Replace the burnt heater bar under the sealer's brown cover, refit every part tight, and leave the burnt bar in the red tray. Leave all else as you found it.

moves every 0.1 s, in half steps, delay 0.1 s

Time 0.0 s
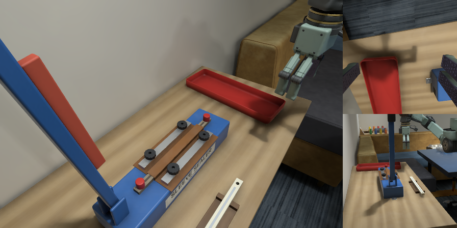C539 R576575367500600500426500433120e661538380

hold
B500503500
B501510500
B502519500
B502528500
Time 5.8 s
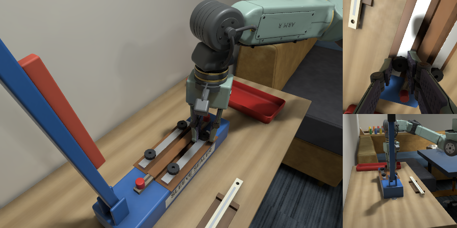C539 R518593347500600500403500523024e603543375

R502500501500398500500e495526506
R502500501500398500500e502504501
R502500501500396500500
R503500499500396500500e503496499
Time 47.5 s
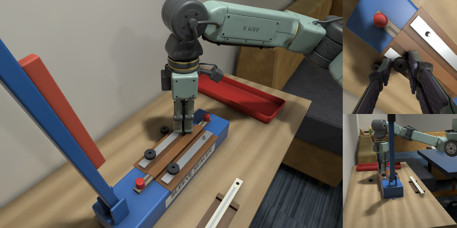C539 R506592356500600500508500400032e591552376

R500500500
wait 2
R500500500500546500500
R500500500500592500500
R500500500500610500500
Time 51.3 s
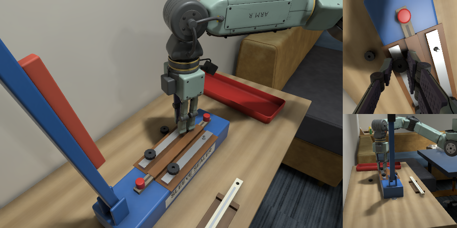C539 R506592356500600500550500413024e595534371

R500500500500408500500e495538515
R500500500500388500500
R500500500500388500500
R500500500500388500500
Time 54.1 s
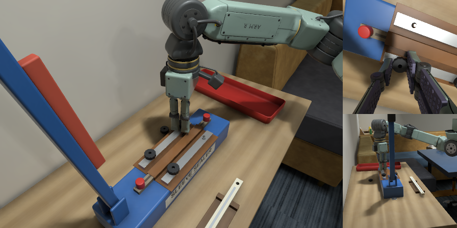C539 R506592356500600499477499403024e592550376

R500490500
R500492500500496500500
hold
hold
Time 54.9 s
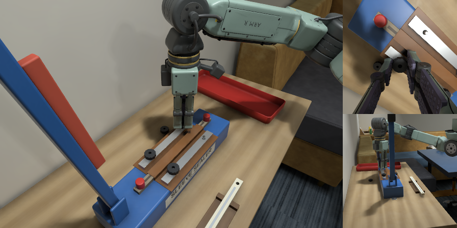C539 R506588357500600500500500400024e591551376

R446478526500536500500
R423490537500538500500
R412500543502536501500
R409516544502536501500
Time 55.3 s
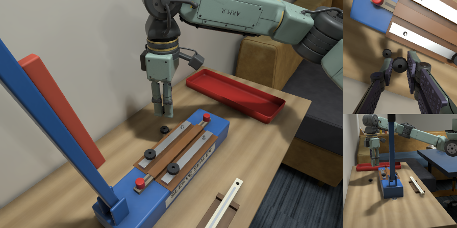C539 R493584363501600499473499404024e582546373

R418534539502536501500
R445564528504536502500
R469588514504536502500
R488594508501536503500
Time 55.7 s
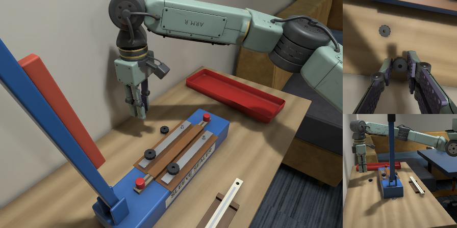C539 R478594370501600500448500415024e567549368

R497580503499536502500
R500558500500536500500
R501536498500534500500
R501516498500520500500
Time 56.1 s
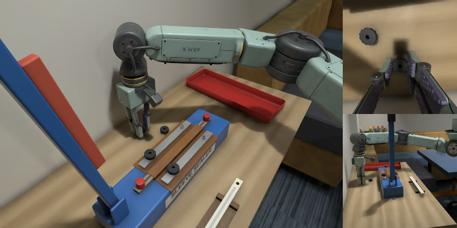C539 R477609370500600500427500431024e567557370

hold
R500502500500502500500
hold
hold
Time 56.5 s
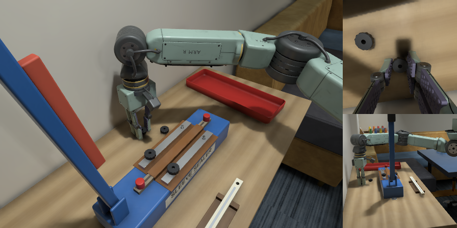C539 R477610370500600500423500437024e567557370

R500502500500498500513
hold
hold
hold
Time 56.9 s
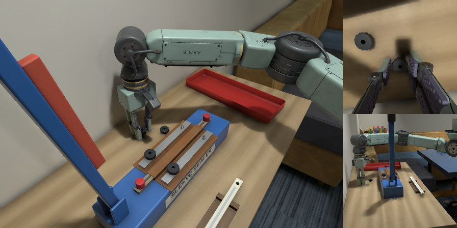C539 R477611370500600500423500436032e567557370

hold
hold
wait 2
R500486500500516500500
R500466500500530500500
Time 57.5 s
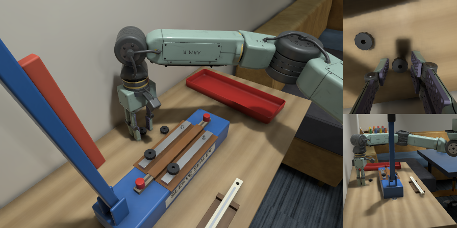C539 R477610370500600500422500437037e567557370

R501438498500536500500
R501418494500536500500
R505410476500536500500
R511418457500536500497
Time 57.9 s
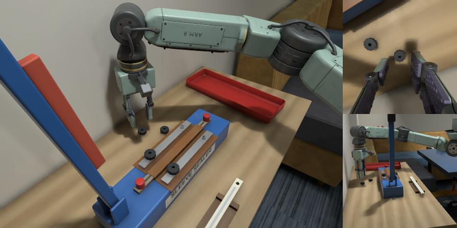C539 R478596369500600500409500459037e567551368

R518438433500536500500
R521462415498536499500
R525484403498536499500
R526496400498536499500
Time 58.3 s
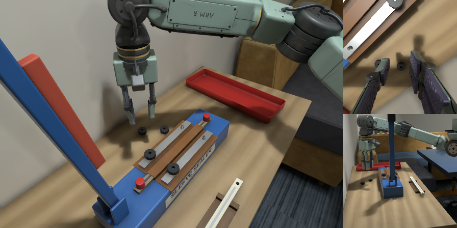C539 R482584354500600500401500485034e569543367

R526502406498538499500
R522504420498538499500
R514518445498536499500
R507534470498536499500
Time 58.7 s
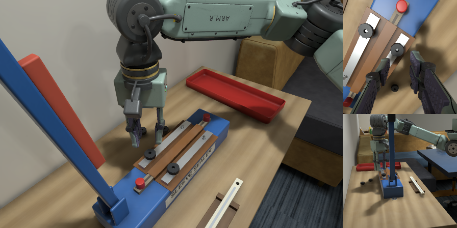C539 R487585335499600500401499513034e571538366

R502538490498536499500
R501532498500534500481
R500518500500520500500
R500508500
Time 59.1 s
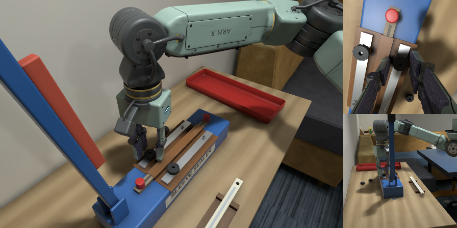C539 R487592333500600500407500537030e571539366

hold
R500502500500500500500
hold
hold
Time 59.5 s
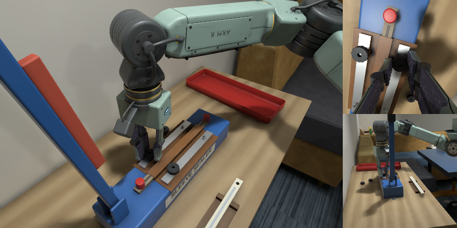C539 R487592333500600500408500538024e571539366

R500502500500458500500
R500502500500418500500
R500502500500400500500
R500502500500398500500
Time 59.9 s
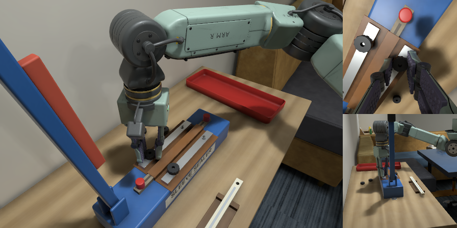C539 R487592333500600500400500501024e570541367

R500502500500400500500
R500502500500400500500
R500502500500396500500
R500502500500396500500
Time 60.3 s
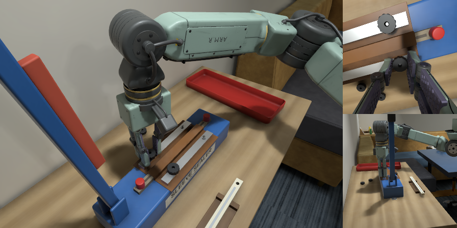C539 R487592333500600500425500434024e569547368

R500502500500398500500
R502502501500400500500
R502502501500396500500
R502502501500404500510
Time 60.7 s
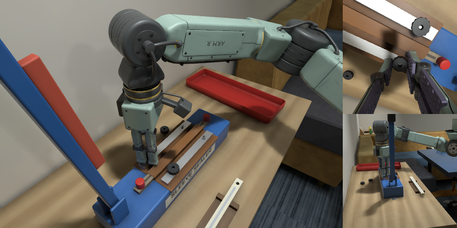C539 R487592333500600500489500401024e568551369

R502502501500440500509
R500500500500476500500
hold
hold
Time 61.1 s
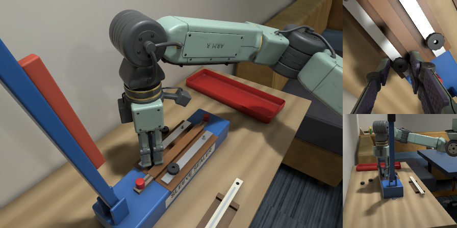C539 R487592333500600500526500403033e567554369

R500500500
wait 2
R500500500500546500500
R500500500500592500500
R500500500500610500500
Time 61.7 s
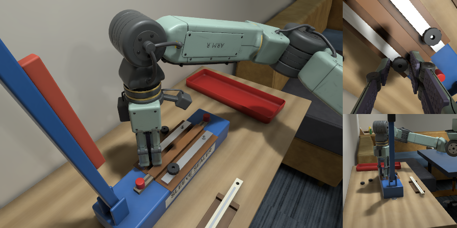C539 R487592333500600500503500400033e567553369

R500500500500612500500
R500500500500612500500
R500500500498610499500
R500500500498612499500
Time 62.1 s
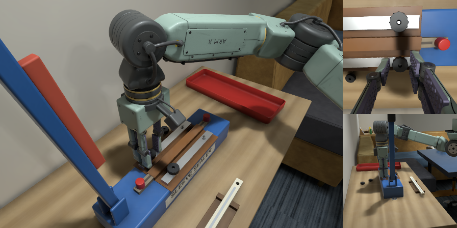C539 R487592333500600500429500430033e569548368

R502500501500612500500
R500500500500614500500e510468493
R500500500500614500500
R500500500500612500500
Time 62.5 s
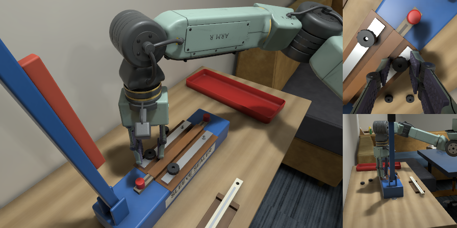C539 R487592333500600500400500505033e570543367

R500500500500612500500e504486495
R500500500500612500500e500500500
R500500500498614499500
R500498500500610500500e499504502
